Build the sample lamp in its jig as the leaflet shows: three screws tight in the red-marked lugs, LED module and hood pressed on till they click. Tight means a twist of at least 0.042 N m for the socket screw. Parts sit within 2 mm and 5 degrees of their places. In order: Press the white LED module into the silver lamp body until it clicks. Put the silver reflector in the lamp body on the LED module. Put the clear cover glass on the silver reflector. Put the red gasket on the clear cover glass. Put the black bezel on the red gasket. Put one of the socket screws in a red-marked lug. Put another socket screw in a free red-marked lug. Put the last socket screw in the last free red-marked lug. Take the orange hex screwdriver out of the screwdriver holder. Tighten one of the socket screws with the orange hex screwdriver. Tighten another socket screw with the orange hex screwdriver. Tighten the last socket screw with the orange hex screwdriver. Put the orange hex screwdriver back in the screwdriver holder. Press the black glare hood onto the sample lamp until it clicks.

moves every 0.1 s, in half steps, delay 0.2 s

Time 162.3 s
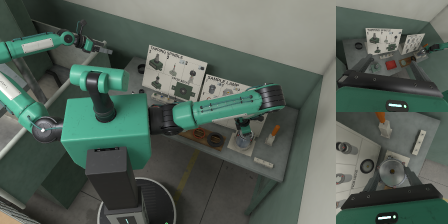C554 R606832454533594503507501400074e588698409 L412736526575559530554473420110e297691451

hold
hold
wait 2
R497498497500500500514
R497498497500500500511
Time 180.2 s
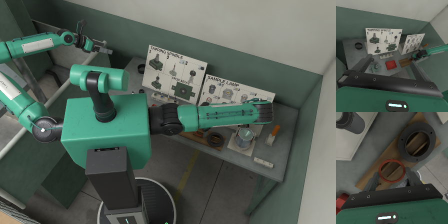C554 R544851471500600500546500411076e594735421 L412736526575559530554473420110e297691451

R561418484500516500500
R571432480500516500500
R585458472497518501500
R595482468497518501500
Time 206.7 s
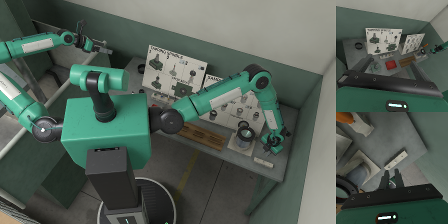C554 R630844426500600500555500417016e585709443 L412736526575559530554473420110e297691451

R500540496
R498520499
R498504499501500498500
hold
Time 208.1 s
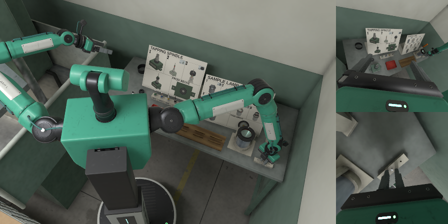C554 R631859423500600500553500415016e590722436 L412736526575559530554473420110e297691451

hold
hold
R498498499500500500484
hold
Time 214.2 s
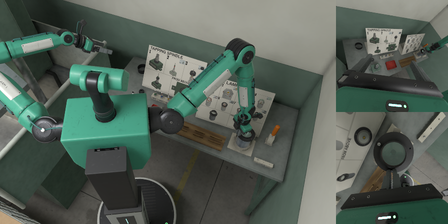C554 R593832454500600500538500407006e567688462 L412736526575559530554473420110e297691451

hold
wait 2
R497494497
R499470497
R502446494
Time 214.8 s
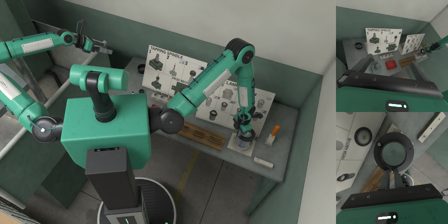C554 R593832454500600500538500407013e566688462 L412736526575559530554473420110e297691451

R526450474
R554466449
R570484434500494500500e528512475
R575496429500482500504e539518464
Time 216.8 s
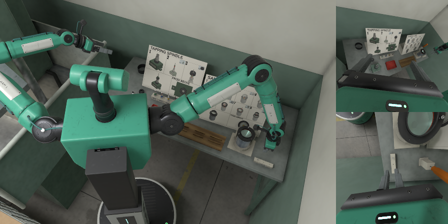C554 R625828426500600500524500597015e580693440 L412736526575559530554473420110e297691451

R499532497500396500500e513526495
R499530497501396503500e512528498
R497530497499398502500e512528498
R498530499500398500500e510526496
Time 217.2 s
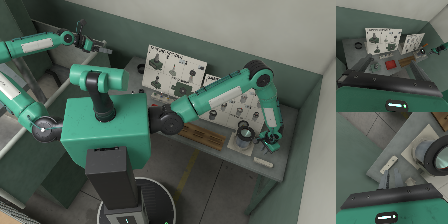C554 R625836426500600500448500585015e583698439 L412736526575559530554473420110e297691451

R497530497502396501500e510528496
R499530497501396503500e510530497
R498530499500398500500e510530496
R498530499500400500500e508526497
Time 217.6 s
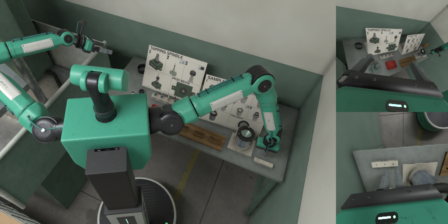C554 R625843426500600500403500523015e586704438 L412736526575559530554473420110e297691451

R497530497501406503500e511528489
R499530497502420501500
R499538497500450500500
R498540499
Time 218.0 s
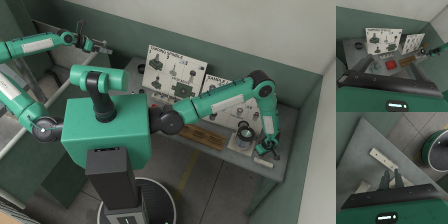C554 R625850426500600500413500451015e588710436 L412736526575559530554473420110e297691451

R499526497
hold
hold
hold
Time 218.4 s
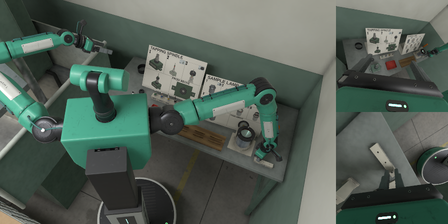C554 R625858426500600499426499433015e590717433 L412736526575559530554473420110e297691451

hold
hold
hold
R496502498
R497504497
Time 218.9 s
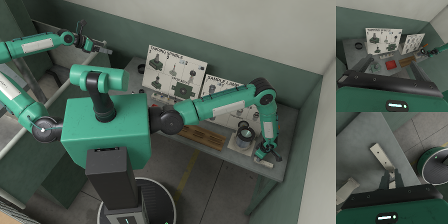C554 R625858426500600499425500433015e590717433 L412736526575559530554473420110e297691451

R497506497
R497508497
R497508497
R498504499
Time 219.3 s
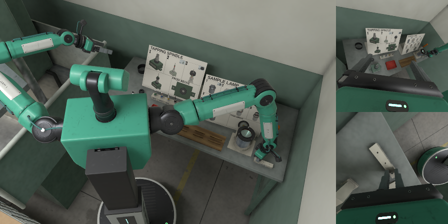C554 R625860426500600499425500433015e590718432 L412736526575559530554473420110e297691451

hold
R499498497
R499498497501500498485
hold
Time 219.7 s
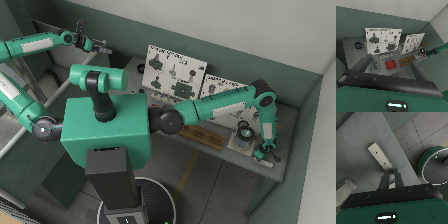C554 R625861426500600499425500433015e591719432 L412736526575559530554473420110e297691451

hold
hold
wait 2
R496472498500498500500
R496446500
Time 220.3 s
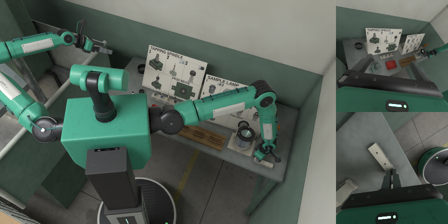C554 R625861426501600500425500434006e591719432 L412736526575559530554473420110e297691451

R491422505499496502500
R488410508499494502500
R488402513502492501500
R488400513502492501500
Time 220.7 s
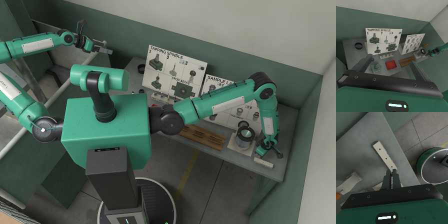C554 R624849427500600499427500431006e588710435 L412736526575559530554473420110e297691451

R488400513500492500500
R484406517499492502500
R471430538499490502500
R456462560500490500500
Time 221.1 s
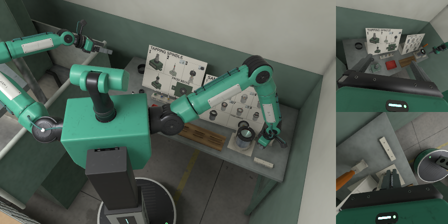C554 R621827431501600500432501427006e580692439 L412736526575559530554473420110e297691451

R450496568500492500500
R454518563502492501500
R468526547502494501500
R479524530502496501500
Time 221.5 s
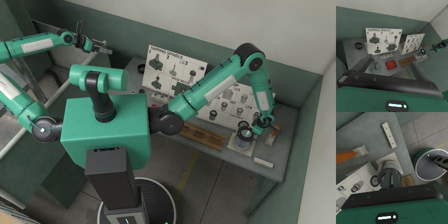C554 R612822444500600499437500422006e572683447 L412736526575559530554473420110e297691451

R488514514
hold
hold
R497496497
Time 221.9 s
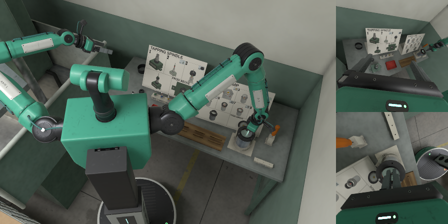C554 R608826450500600500439500421006e572685450 L413736526575559530554473420110e297690451

hold
hold
hold
R511504483
R522510472
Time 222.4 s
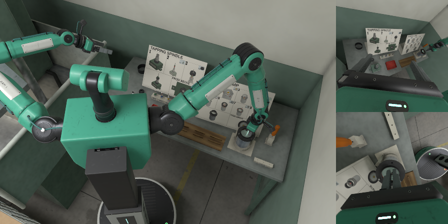C554 R608826450500600500439500421006e572685450 L412736526575559530554473420110e297691451

R519516475
R508518486
R500512494
R498500499499500497500
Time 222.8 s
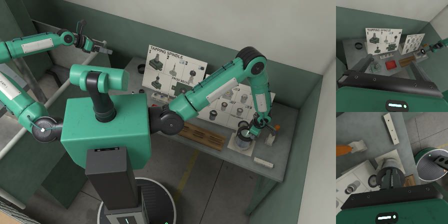C554 R612829446499600500439500421006e575688448 L412736526575559530554473420110e297691451

hold
hold
hold
R500500496
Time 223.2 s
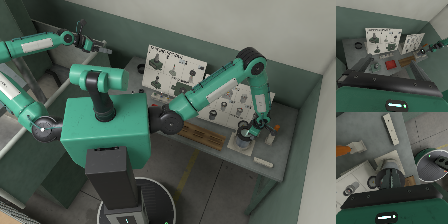C554 R612830446500600500439500421006e576689448 L412736526575559530554473420110e297691451

hold
R498502499
R498504499
R499504497
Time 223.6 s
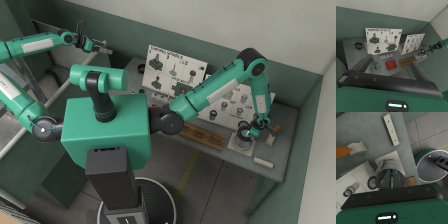C554 R612830446500600500439500421006e576689448 L412736526575559530554473420110e297691451

R499504497
R497506497
R497506497
R499498497
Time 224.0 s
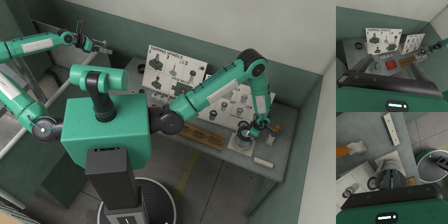C554 R612832446500600499439500421006e576691448 L412736526575559530554473420110e297691451

hold
R498498499
hold
hold
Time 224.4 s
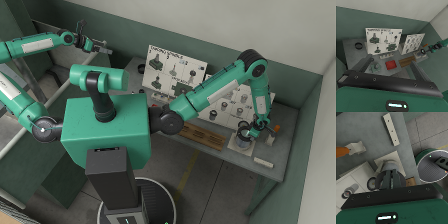C554 R612832446500600500439500421006e577691447 L412736526575559530554473420110e297691451

hold
R496498498500500500515
R496498498502500501508
hold
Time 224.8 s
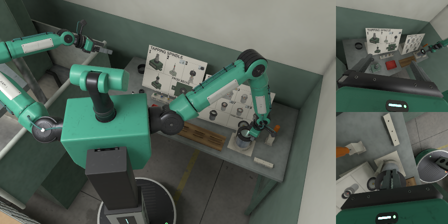C554 R612832446501600500439500421006e577691448 L412736526575559530554473420110e297691451

R499496497
hold
hold
hold
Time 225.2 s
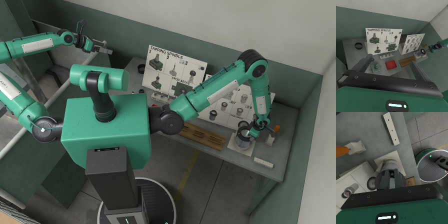C554 R612832446500600500439500421014e577691447 L412736526575559530554473420110e297691451

R499486497500500500505
R499466497500500500521
R499446497
R501434498500500500509
R503438497
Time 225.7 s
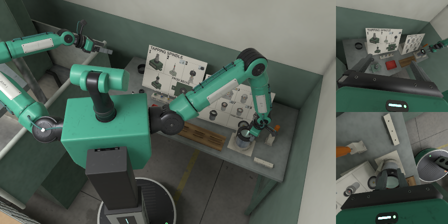C554 R612829446500600500439500421035e575688447 L413736526575559530554473420110e297691451

R503452499
R501472498
R501488498
R499496497
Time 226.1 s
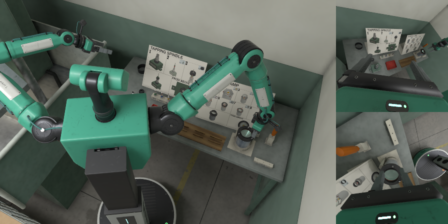C554 R613817446500600500439500421044e569680448 L412736526575559530554473420110e297691451

hold
hold
hold
R502496501501504498500
R507494505504512495500
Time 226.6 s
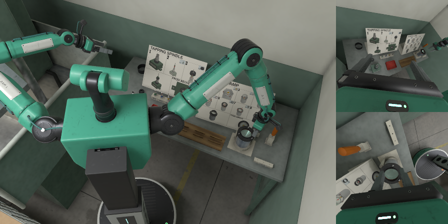C554 R613815446500600500439500421044e569679449 L412736526575559530554473420110e297691451

R513492510507518494500
R519490512509526493500e506494481
R524488516512534492500e507492473
R529486518515540489500e508490471
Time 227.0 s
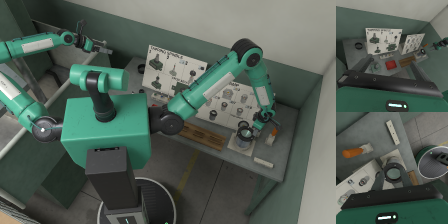C554 R615815448503600503433504426044e568678448 L412736526575559530554473420110e297691451

R533482520520548489500e509490467
R537478522522554489500e510490461
R543476522525562491500e509492456
R545474521529568492500e511494453
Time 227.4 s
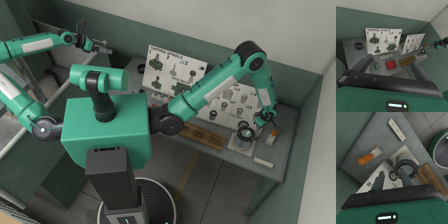C554 R621812452512599512415516451044e570676441 L412736526575559530554473420110e297690451

R549472518533574494500e513496447
R550470514534578497500e515498443
R550470510537582500500e514502441
R549470507542588502500
